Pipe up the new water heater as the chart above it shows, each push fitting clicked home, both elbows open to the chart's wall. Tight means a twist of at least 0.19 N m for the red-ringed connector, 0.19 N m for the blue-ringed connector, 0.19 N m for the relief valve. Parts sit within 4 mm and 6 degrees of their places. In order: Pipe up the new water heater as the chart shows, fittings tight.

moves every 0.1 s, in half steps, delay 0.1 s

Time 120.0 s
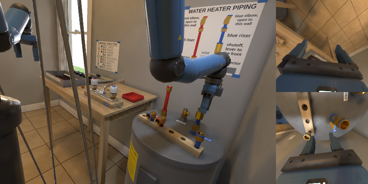C517 R585557384500600500547500588048e518508339 L344529435495599511400494506094e377505363

R481514457500394500500
R481518455498396500500
R481524455498396500500
R481528457500398500500
R485532462500412500500
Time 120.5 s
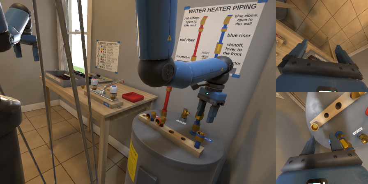C517 R579563371500600500444500583048e510510332 L344529435495599511400494506094e377505363

R488534472500434500500
R490530481498464500500
R496524491
R499514496500498500500
hold
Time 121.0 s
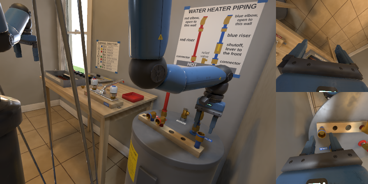C517 R577570367500600500421500561048e507510330 L343529435495599511400494506094e377505363

hold
hold
hold
R500520500
R500540502500500498500
R500548502
